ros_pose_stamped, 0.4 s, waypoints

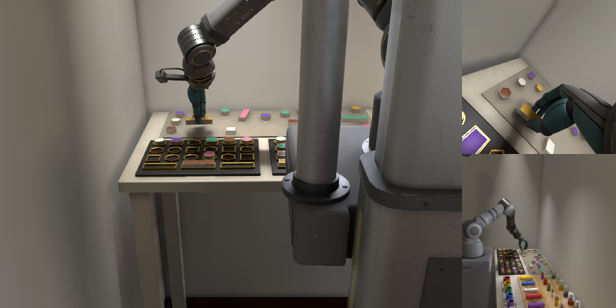R 415 382 47, 0 0 -100, 100 7 0, 13, tips 12 26 104, 19 51 105, 3 53 105. Base. Camera -618 224 430, 91 7 -42, 7 -100 -2
pose: {position: {x: 0.4155, y: 0.3824, z: 0.0468}, orientation: {x: -0.683, y: -0.730, z: -0.001, w: 0.001}}
gripper: {position: 0.0127}
thumb: {thumb_x: 0.0124, thumb_y: 0.0265, thumb_z: 0.1045}
index: {index_x: 0.0186, index_y: 0.0511, index_z: 0.1054}
middle: {middle_x: 0.0034, middle_y: 0.0526, middle_z: 0.1050}
base: {forward: 0.0000, left: 0.0000, turn_left: 0.000}

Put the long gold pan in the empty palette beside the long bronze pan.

pose: {position: {x: 0.2760, y: 0.4236, z: 0.0552}, orientation: {x: -0.688, y: -0.725, z: -0.002, w: 0.000}}
gripper: {position: 0.0000}
thumb: {thumb_x: 0.0137, thumb_y: 0.0375, thumb_z: 0.1015}
index: {index_x: 0.0178, index_y: 0.0428, index_z: 0.1027}
middle: {middle_x: 0.0034, middle_y: 0.0501, middle_z: 0.1039}
base: {forward: -0.0001, left: 0.0001, turn_left: 0.000}
